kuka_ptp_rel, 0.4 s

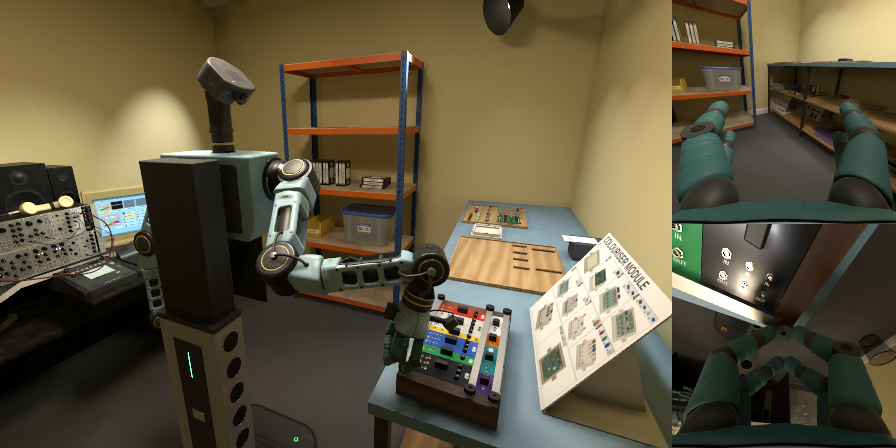R joints -55 11 90 97 53 -115 79, -116 -565 931, -11 23 -97, -90 -43 0, 14, tips 18 -15 131, 19 15 131, -19 6 127, -19 -7 127. L joints -9 34 -80 37 48 96 89, 204 260 733, 83 -54 10, -55 -83 4, 112, tips 19 66 131, 19 -66 131, -19 -66 131, -19 66 131. Torso joints 768. Base. Camera -698 -720 1401, 86 42 -28, 44 -90 -2

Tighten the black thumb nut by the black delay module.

R: PTP_REL {A1 2.17, A2 -1.19, A3 4.86, A4 -2.82, A5 7.56, A6 1.54, A7 44.12}
R: GRIP(0.0)
L: PTP_REL {A1 -0.12, A2 0.62, A3 0.01, A4 1.14, A5 0.01, A6 -0.33, A7 -0.40}
SET_torso({t1 -1.3})
